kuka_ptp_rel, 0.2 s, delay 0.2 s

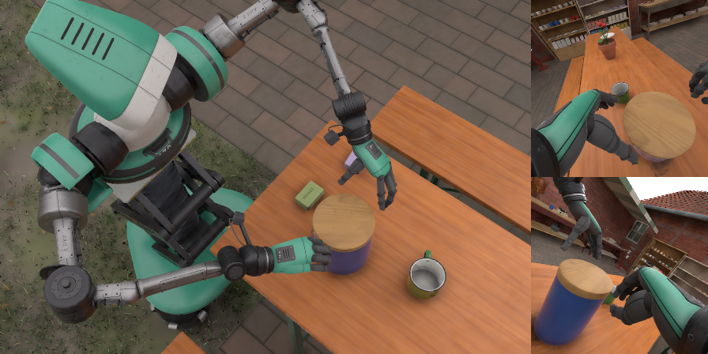R joints 108 40 -104 101 -117 13 -140, 593 43 209, 26 47 -84, 59 61 53, 14, tips 16 30 124, 21 57 126, 4 60 125, -12 60 122, -28 62 109. L joints -26 124 31 106 102 -32 52, 584 230 217, 3 -40 -92, -100 -9 1, 96, tips 15 12 123, 21 -106 124, 4 -106 125, -13 -107 122, -28 -104 102. Torso joints 195. Camera 901 -324 1446, -38 31 -87, 75 65 -9

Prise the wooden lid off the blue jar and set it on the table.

R: GRIP(5.3)
R: SET_thumb({thumb_x 0.0, thumb_y 1.4, thumb_z 0.0})
